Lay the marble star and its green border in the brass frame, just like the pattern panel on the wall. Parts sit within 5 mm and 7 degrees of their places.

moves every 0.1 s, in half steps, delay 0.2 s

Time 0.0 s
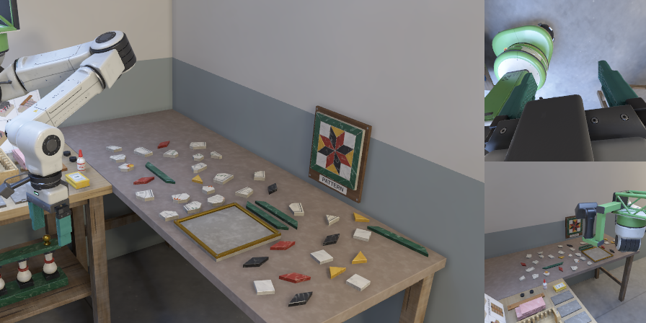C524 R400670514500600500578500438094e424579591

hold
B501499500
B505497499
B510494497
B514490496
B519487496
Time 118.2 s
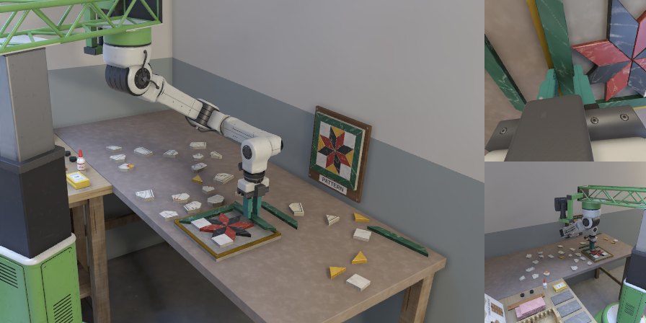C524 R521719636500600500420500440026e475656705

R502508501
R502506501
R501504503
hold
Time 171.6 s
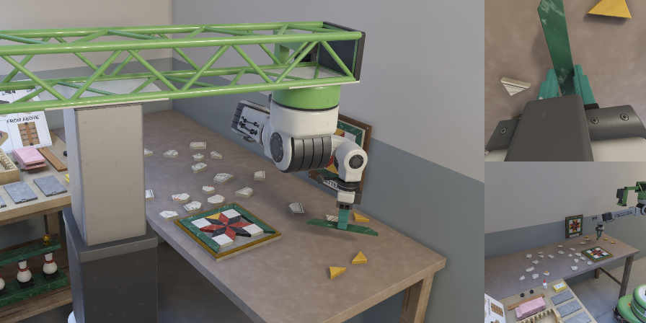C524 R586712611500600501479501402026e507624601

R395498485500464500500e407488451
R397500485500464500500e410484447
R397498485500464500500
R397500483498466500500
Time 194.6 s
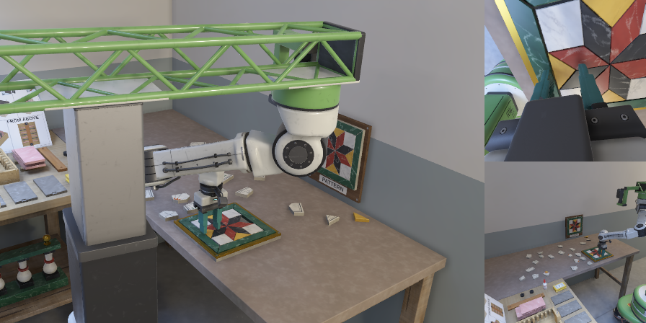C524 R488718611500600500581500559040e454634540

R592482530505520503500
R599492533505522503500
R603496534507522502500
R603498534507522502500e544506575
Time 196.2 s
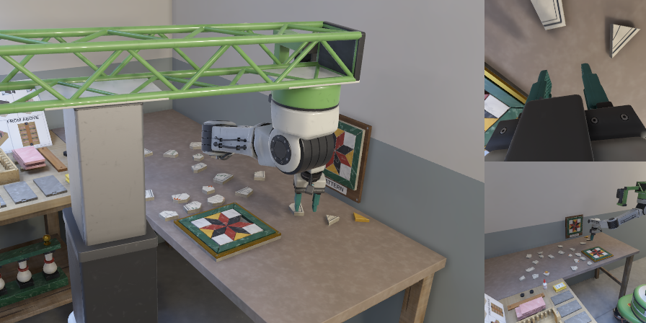C524 R568711638499598518600500503048e496635593

R603498534508522498500e586496532
R604502535508522498500e589496527
R602506534508522498500
R594512530508520498500
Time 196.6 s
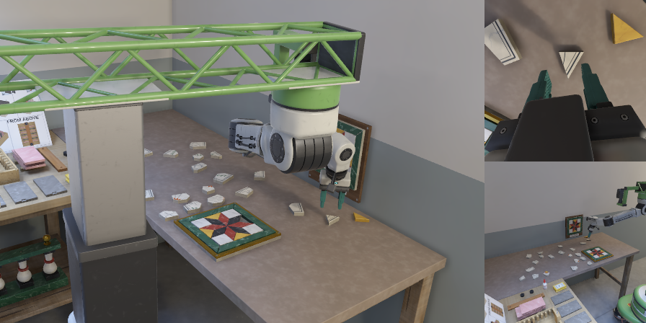C524 R593711646504597523599500485048e520635602

R583518524508518498500
R561522522506514499500
R541522514504510499500
R520518507
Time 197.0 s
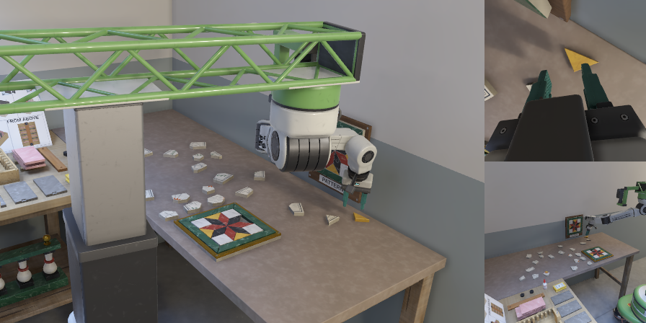C524 R612715652508596527596500471048e536637603

R509508504501502498500
hold
hold
R500500498
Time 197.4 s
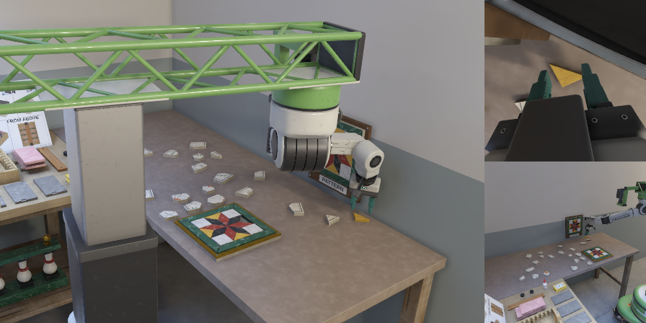C524 R617718654509596527595500468048e539639603

hold
hold
hold
R500500498
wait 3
R498506500500500502460
R498512500
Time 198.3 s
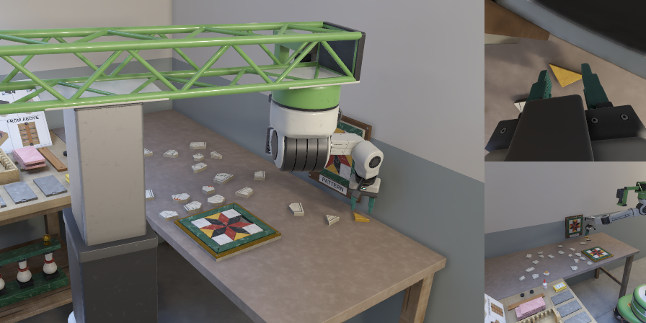C524 R616718653510596528595499468048e539639603

R498516500e504502499
R499516502e501502498
R499514502e501504498
R498512500
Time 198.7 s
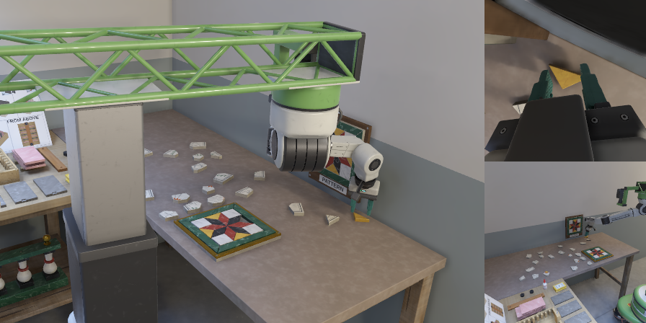C524 R616721654509596528595500468040e540640603

R500510500
R500508498
R500504492
R498504482
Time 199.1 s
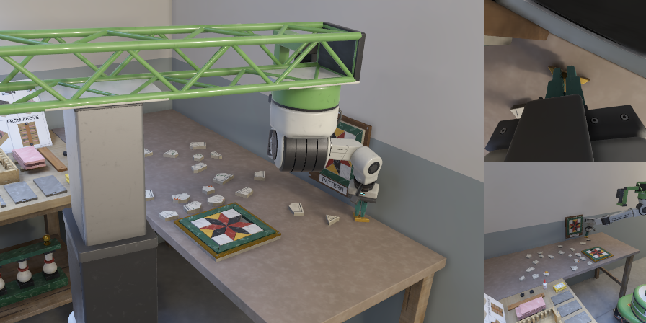C524 R616723654509596528595500468005e541641602

R498504469
R498504459500500500500
R498504453
R496504453
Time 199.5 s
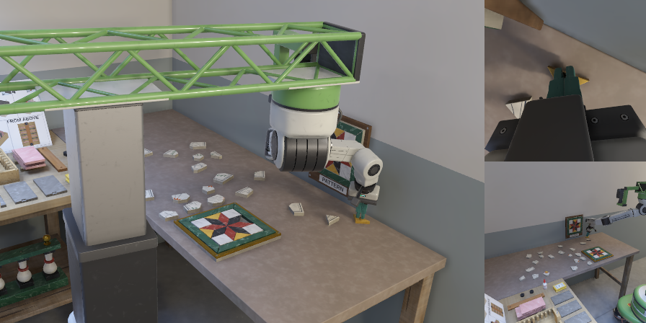C524 R616723650509595528595500468005e539641602

R499504463
R499502473e494496500
R498496486
R499490494
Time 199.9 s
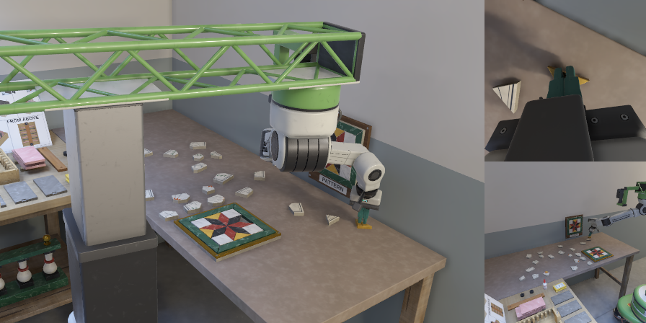C524 R616723641510595528595500468005e535642602

hold
hold
hold
hold
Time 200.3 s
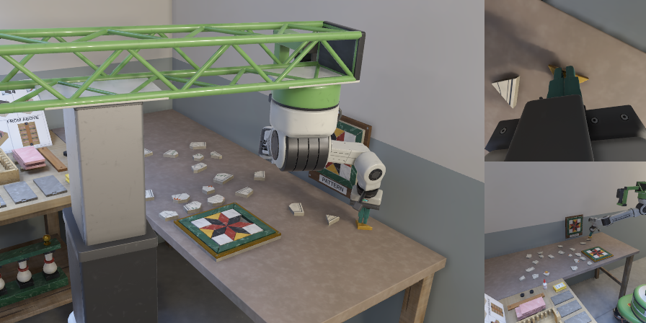C524 R616722640509596528595500468005e534641602

hold
R500498500
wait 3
R500484500500498500500
R498472500498494500540
R498476499496484501540
R497490497492474502540
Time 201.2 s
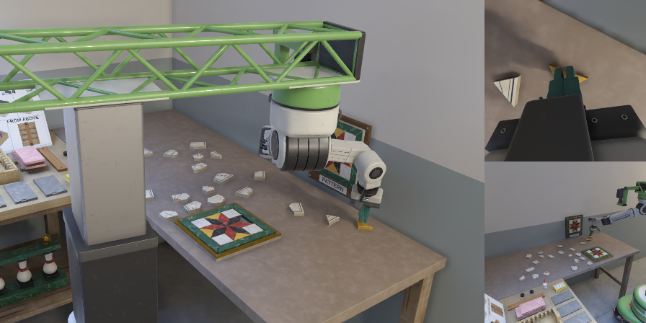C524 R615719641509596528595500469005e534639602

R499494496490468502540
R497494497490466502540
R497494497490464501535e517496502
R497494497490464501500
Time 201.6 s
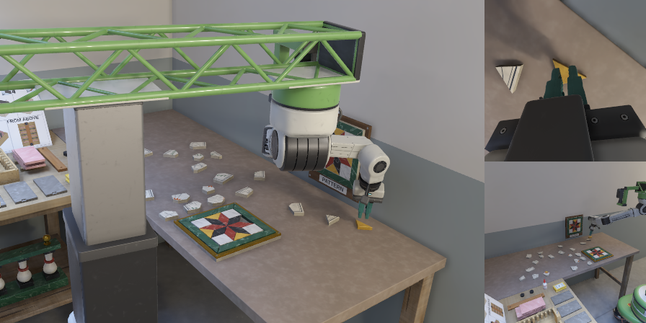C524 R615717640503597524599500488017e536639603

R495494495492464500500
R496496493491464498500
R496498493491464496500
R496502493489464499500
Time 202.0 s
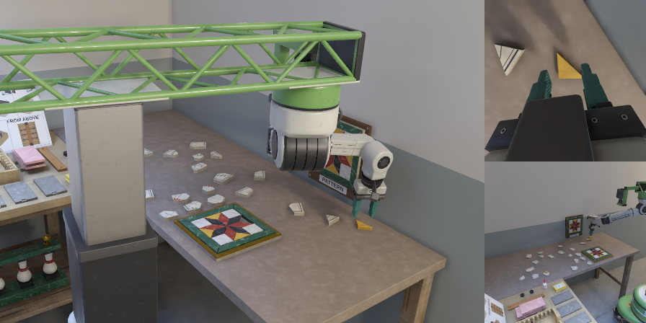C524 R614716639497599517599500514047e540639603

R497504495491464496500
R499506494491464496500
R499506496491464496500e503506497
R499506496491466496500
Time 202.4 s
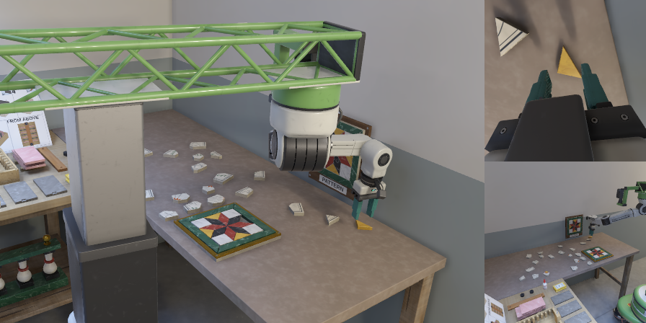C524 R613717638496600509592500540047e541642602

R500504498493470496500
R501504498495474495500
R501504498497480497500
R500504498497486497500
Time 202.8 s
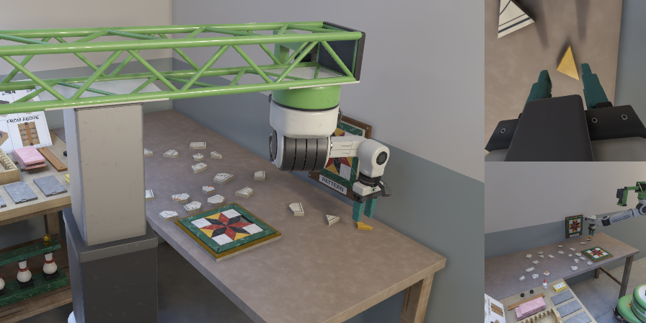C524 R614718637498600502579500561047e542643601

hold
hold
R500498500500500500500
hold
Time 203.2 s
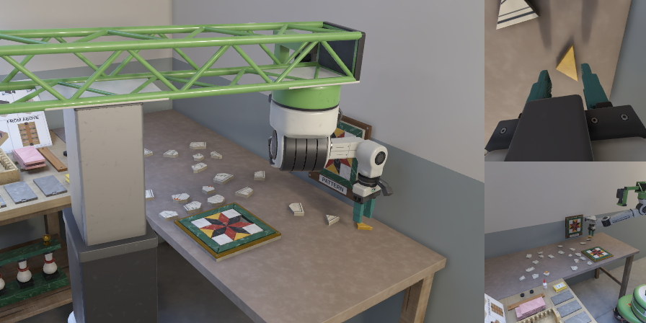C524 R614719637500600500574500567047e541645600

R500502500
R500514500
R500526500
R500526500
R500518498
R498510499
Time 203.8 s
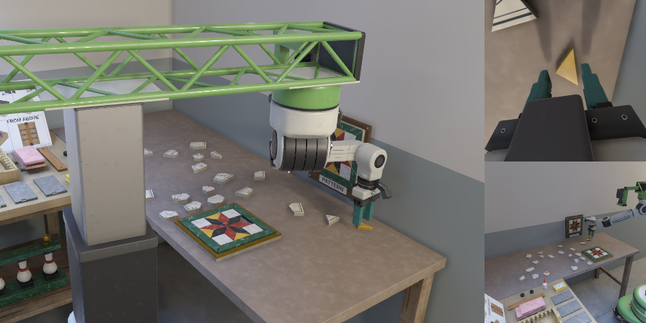C524 R614723637500600500574500567047e542647599

R498506499500500500460
R498504500500500500460
R502502501500500500460
hold
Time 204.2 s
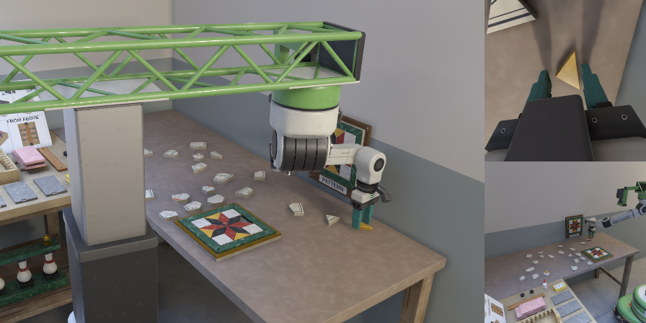C524 R613725637500600500574500567047e542648599

R502500500500500500460
hold
hold
hold
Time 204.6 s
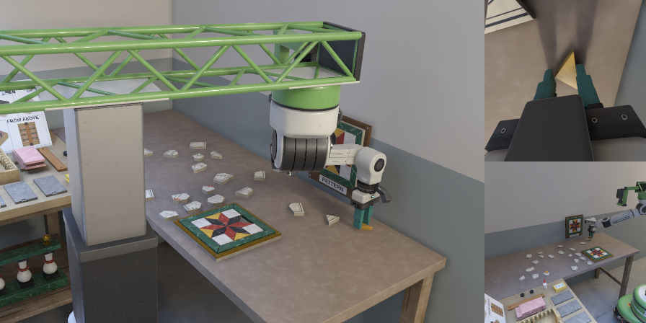C524 R614725637500600500574500567033e543648599

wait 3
R498478500e494486508
R492458500e482476511
R471444499
R447446495500502500500
R418458496500504500500
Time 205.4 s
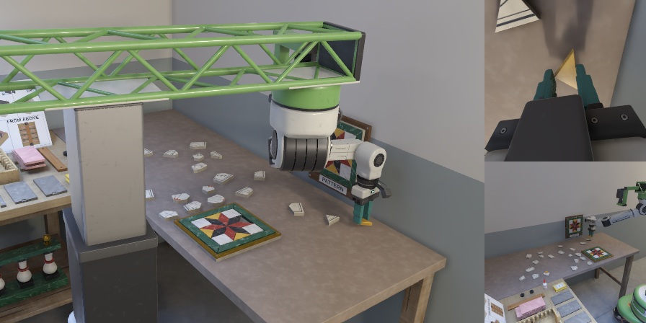C524 R611718637500600500574500567033e538644601

R402476494e402494490
R393490492498502500500e400498482
R391496493498504500500e403500475
R389500493e407502468
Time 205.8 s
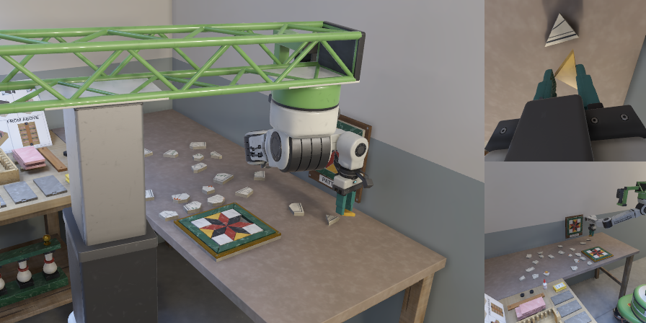C524 R595712636500600501575499566033e524643600

R391500495e410498463
R391500493500504500500
R391498493
R391498495499504502500
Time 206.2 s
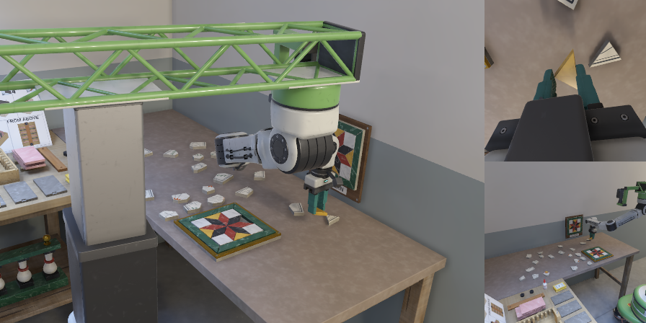C524 R571711635501600500576499564033e503643593

R391500495e429488456
R391500495500502500500e430486452
R391500493500502500500e433490447
R391504493500504500500e441492447
